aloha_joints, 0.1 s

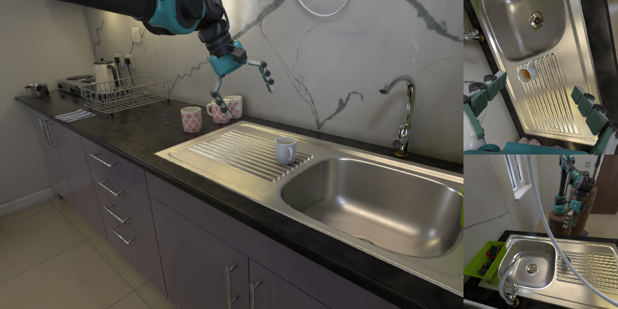R joints -57 19 100 -18 71 -42, 669 520 233, 42 12 -90, -88 -17 -44, 116. Camera 614 -264 441, 0 91 -41, 100 -2 -5
[-0.987, 0.332, 1.748, -0.311, 1.231, -0.733, 1.00]

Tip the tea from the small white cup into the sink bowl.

[-0.939, 0.396, 1.745, -0.212, 1.215, -0.675, 1.00]
